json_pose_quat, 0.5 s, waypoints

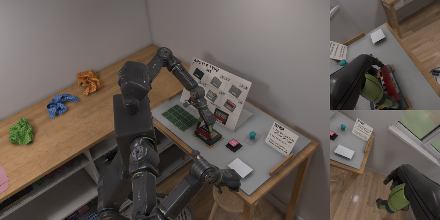R 338 -405 312, 0 0 -100, 97 25 0, 26, tips 15 18 124, 15 75 126, 7 43 74, -10 40 66, -21 39 59. L 372 130 68, -18 -11 -98, -51 86 0, 64, tips 16 7 124, 15 -99 125, 7 -45 62, -10 -43 56, -22 -42 51. Base. Camera 107 -1128 1438, 4 74 -67, 98 -15 -11
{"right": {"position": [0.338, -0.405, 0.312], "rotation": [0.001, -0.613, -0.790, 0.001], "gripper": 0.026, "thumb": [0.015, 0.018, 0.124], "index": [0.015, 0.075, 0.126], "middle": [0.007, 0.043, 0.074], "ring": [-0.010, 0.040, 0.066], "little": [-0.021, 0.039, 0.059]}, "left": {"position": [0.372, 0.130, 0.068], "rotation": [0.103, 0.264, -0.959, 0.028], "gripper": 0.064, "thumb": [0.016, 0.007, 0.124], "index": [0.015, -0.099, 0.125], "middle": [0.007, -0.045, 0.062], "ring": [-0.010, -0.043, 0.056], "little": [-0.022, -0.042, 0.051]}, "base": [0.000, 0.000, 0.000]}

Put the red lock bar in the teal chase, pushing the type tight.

{"right": {"index": [0.014, 0.074, 0.126], "ring": [-0.010, 0.040, 0.065], "little": [-0.022, 0.039, 0.059]}, "left": {"position": [0.381, 0.136, 0.069], "gripper": 0.049, "thumb": [0.016, -0.027, 0.126], "index": [0.016, -0.067, 0.127], "middle": [0.007, -0.044, 0.063], "ring": [-0.011, -0.043, 0.056], "little": [-0.021, -0.041, 0.051]}, "base": [0.000, 0.001, 0.000]}
